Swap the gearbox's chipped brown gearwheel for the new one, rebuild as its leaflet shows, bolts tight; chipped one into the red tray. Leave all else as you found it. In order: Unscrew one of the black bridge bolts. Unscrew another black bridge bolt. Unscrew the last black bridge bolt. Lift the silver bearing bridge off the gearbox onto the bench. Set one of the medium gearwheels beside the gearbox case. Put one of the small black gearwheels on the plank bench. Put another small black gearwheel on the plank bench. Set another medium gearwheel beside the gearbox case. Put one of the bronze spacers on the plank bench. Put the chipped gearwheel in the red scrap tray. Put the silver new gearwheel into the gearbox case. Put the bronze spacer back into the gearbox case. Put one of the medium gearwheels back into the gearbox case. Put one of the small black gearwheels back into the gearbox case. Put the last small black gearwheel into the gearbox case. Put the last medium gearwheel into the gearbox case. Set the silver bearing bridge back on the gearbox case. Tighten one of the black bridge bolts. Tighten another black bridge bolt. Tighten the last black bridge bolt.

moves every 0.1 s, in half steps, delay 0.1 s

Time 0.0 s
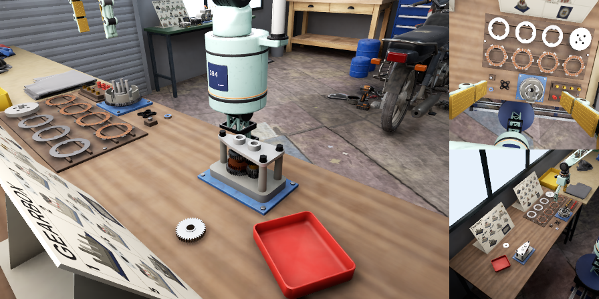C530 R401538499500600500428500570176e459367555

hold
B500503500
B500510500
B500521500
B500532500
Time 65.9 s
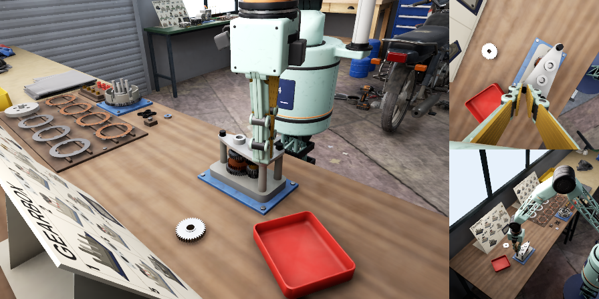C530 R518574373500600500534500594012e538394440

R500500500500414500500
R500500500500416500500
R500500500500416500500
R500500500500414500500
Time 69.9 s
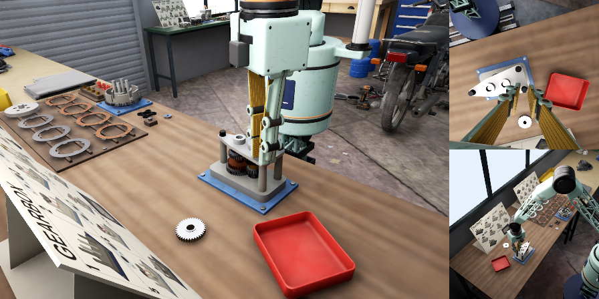C530 R518574373500600500531500405022e539394440

R500500500500586500500
R500500500500586500500
R500500500500586500500
R500500500500586500500
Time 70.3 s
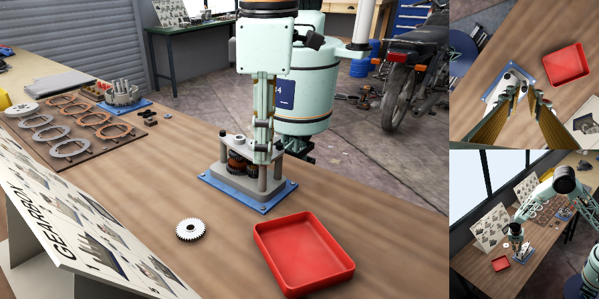C530 R518574373500600500470500405022e539394440

R500500500500584500500
R500500500500584500500
R500500500500586500500
R500500500500586500500
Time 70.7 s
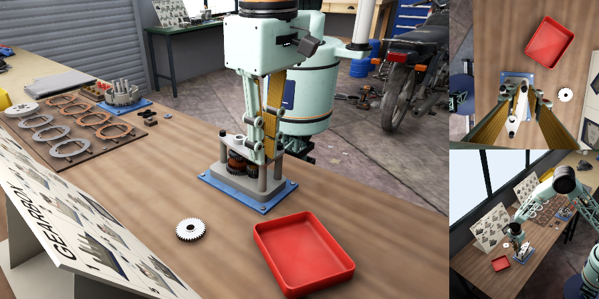C530 R518574373500600500420500439022e538394440

R500500500500586500500
R500500500500586500500
R500500500500584500500
R500500500500584500500
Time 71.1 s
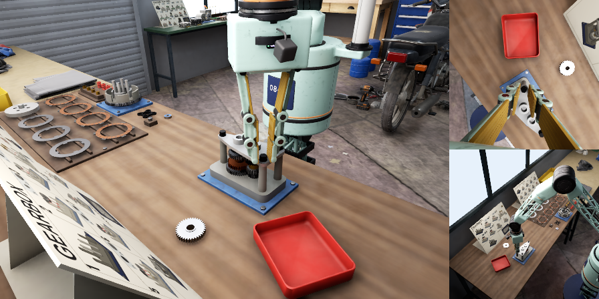C530 R518574373500600500400500498022e538394440

R500500500500586500500
R500500500500586500500
R502500500500586500500
R502500500500586500500
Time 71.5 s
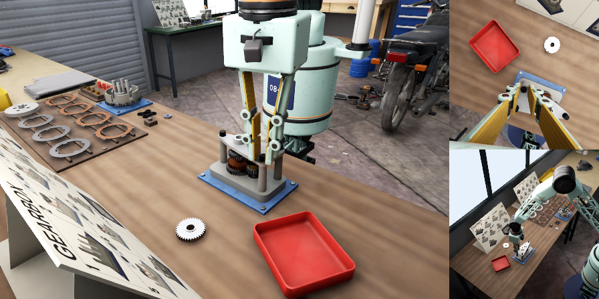C530 R518574373500600500417500556022e538394440

R500500500500584500500
R498500500500584500500
R500500500500586500500
R500500500500586500500
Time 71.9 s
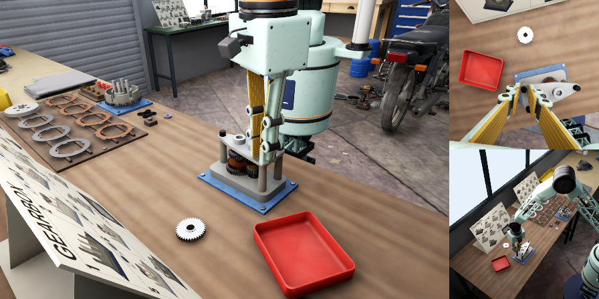C530 R518574373500600500464500593022e538394440

R500500500500586500500
R500500500500586500500
R500500500500586500500
R500500500500584500500
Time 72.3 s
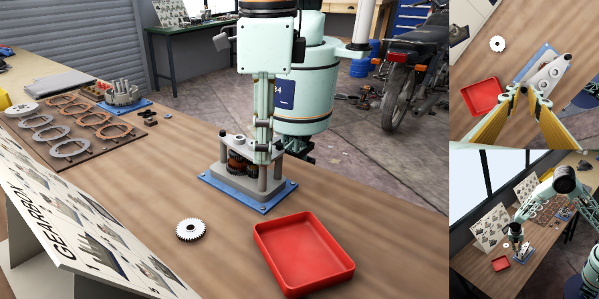C530 R518574373500600500526500597022e538394440

R500500500500584500500
R500500500500586500500
R500500500500570500500
R500500500500538500500
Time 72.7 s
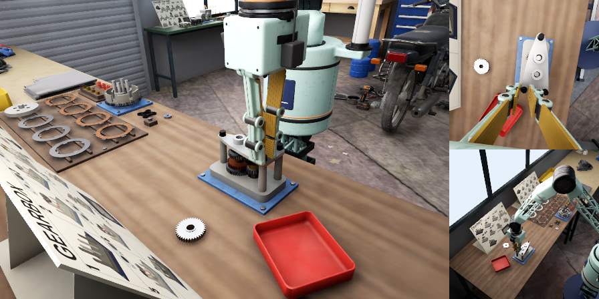C530 R518574373500600500577500564022e538394440

hold
hold
R500500500500498500478
hold
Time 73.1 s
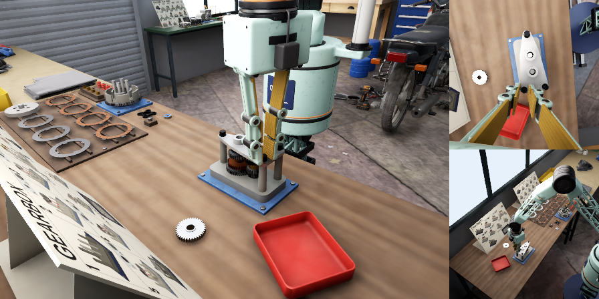C530 R518574373500600500587500550022e538394440

hold
hold
hold
hold
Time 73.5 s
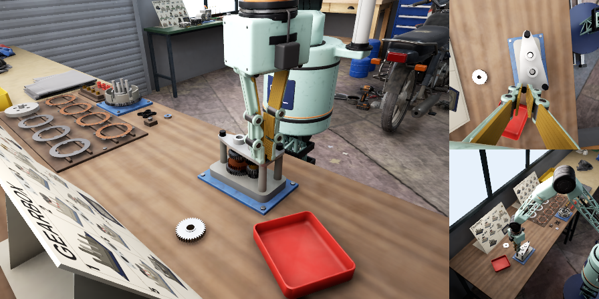C530 R518574373500600500587500550012e538394440

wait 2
R500500500500466500500
R500500500500432500500
R500500500500414500500
R500500500500414500500
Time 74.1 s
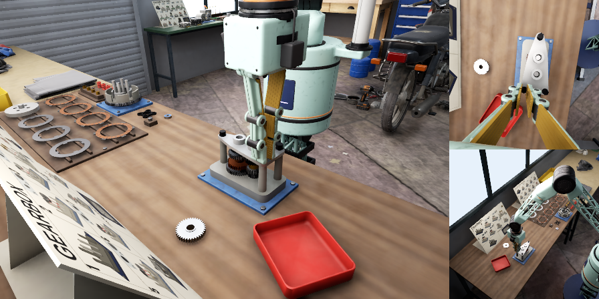C530 R518574373500600500567500574012e538394440

R500500500500414500500
R500500500500414500500
R500500500500414500500
R500500500500414500500
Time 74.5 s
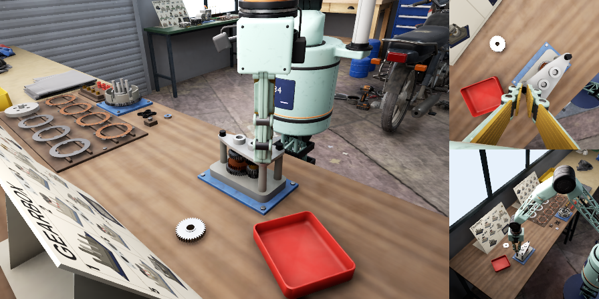C530 R518574373500600500511500599012e538394440

R500500500500414500500
R500500500500414500500
R500500500500416500500
R500500502500416500500
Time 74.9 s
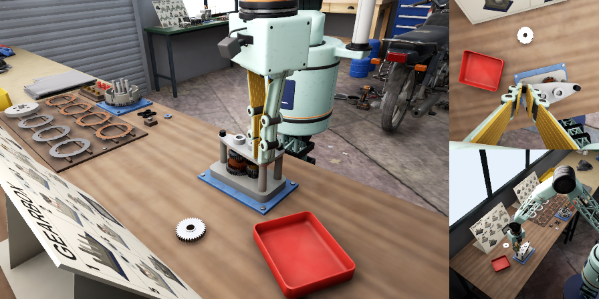C530 R518574373500600500451500587012e539394440

R500500502500414500500
R500500502500414500500
R500500502500414500500
R500500502500414500500
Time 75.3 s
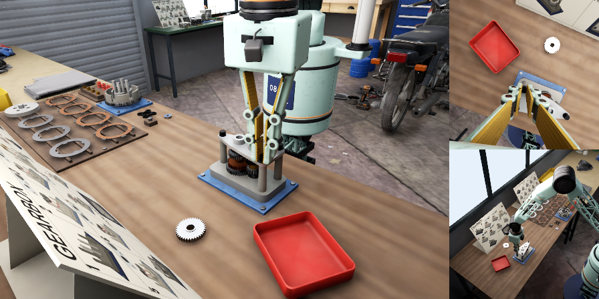C530 R518574373500600500410500543012e539394440

R500500502500414500500
R500500502500416500500
R498500502502416500500
R498500502502414500500
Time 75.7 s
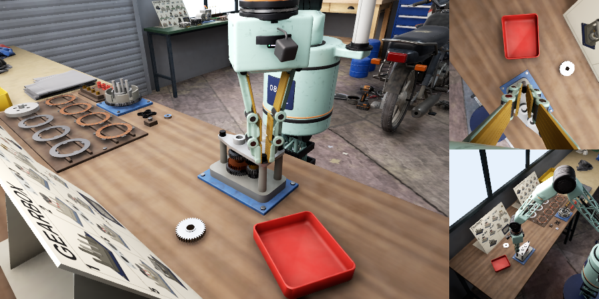C530 R518574373500600500402500483012e539394440

R498500502500414500500
R498500502500414500500
R498500502500416502500
R498500502500416502500
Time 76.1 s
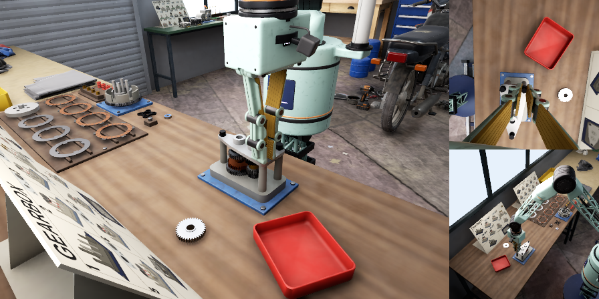C530 R518574373501600500430500428012e538394440

R498500502500414500500
R498500500500414500500
R498500500500414502500
R498500500500414502500
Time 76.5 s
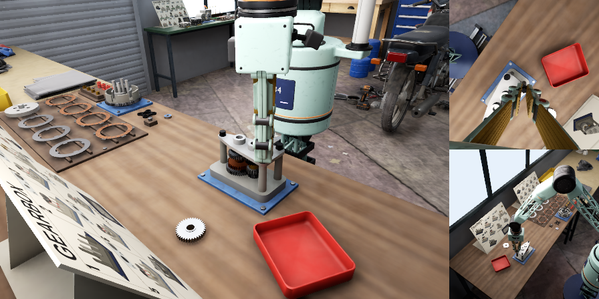C530 R518574373501600500484500401012e538394440

R498500500500414500500
R498500500500416500500
R498500500500414502500
R498500500500414502500
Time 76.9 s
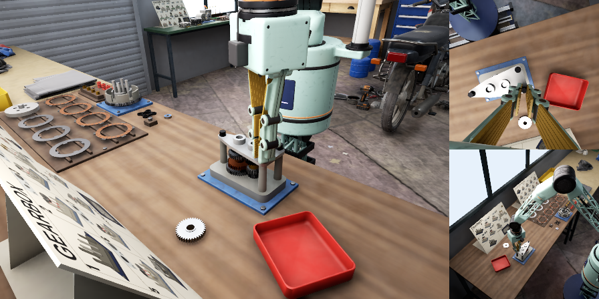C530 R518574373500600500544500410012e538394440

R498500500500414500500
R498500500500426500510
R498500500500456500500
hold
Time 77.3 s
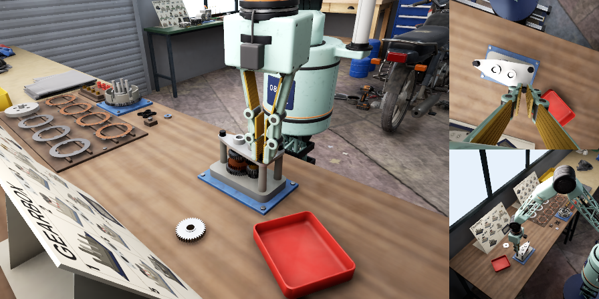C530 R518573373500600500586500448012e539394440

hold
hold
hold
R500500500500510500500
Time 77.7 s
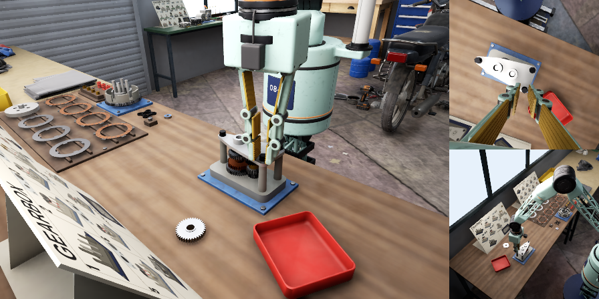C530 R518573373500600500587500450022e538394440

R500500498500540500500
R500500500500570500500
R500500500500586500500
R500500500500588500500
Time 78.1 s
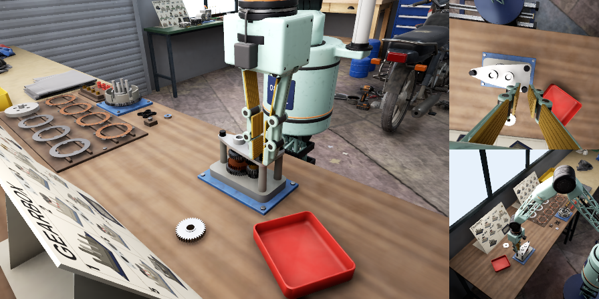C530 R518574373500600500565500424022e538394440

R500500500500586500500
R500500500500586500500
R500500500500586500500
R500500500500584500500
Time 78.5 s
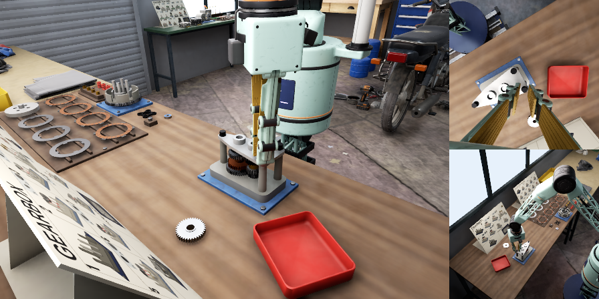C530 R518573373500600500508500400022e538394440

R500500500500584500500
R500500500500586500500
R500500500500586500500
R500500500502586500500
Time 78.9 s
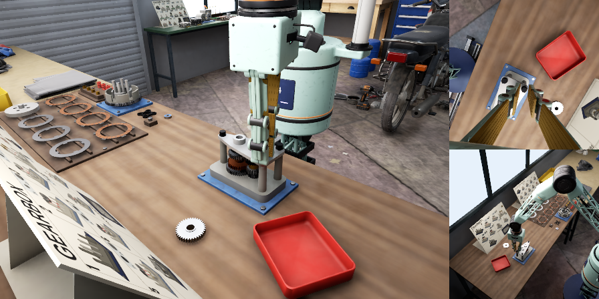C530 R518574373500600500449500414022e538394440

R502500500502586500500
R500500500500586500500
R500500500500584500500
R500500500500584500500
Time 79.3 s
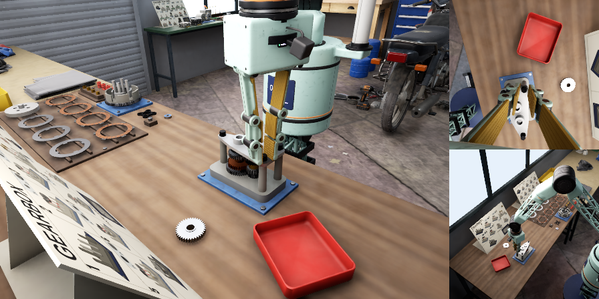C530 R518573373500600500408500460022e539394440

R500502500500586500500
R500500500500586500500
R500500500500586500500
R500500500500586500500
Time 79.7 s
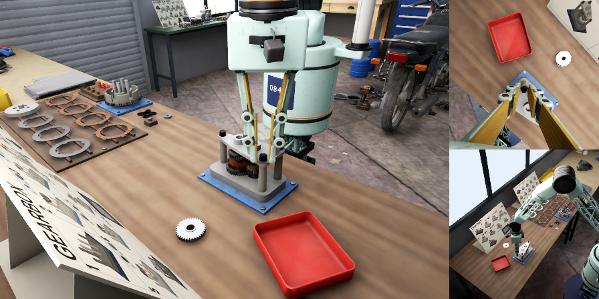C530 R518573373500600500402500520022e539394440

R500500500500586500500
R500500500500584500500
R500500500500584500500
R500500500500584500500
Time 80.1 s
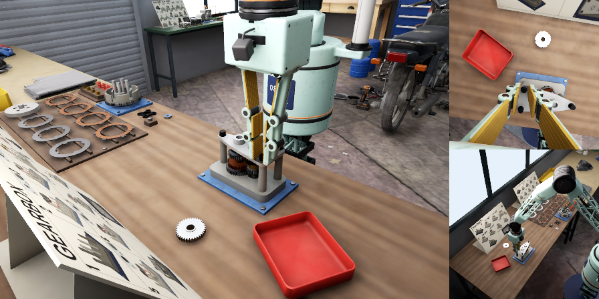C530 R518574373500600500432500573022e539394440

R500500500500586500500
R500500500500586500500
R500500500500586500500
R500500500500586500500
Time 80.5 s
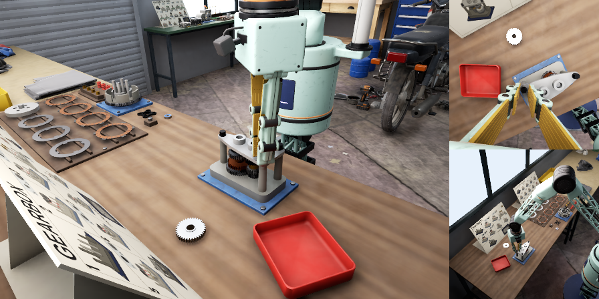C530 R518574373500600500487500599022e539394440

R500500500500584500500
R500500500500584500500
R500500500500586500500
R500500500500586500500
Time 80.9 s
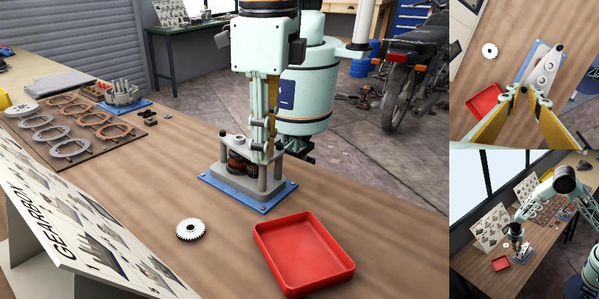C530 R518574373500600500547500588022e539394440

R500500500500586500500
R500500500500570500500
R500500500500538500500
hold
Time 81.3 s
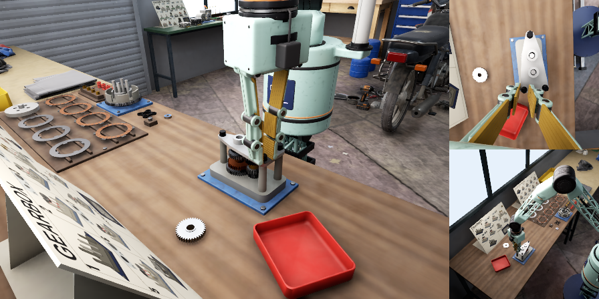C530 R518574373500600500586500551022e538394440

hold
R500500500500498500478
hold
hold
hold
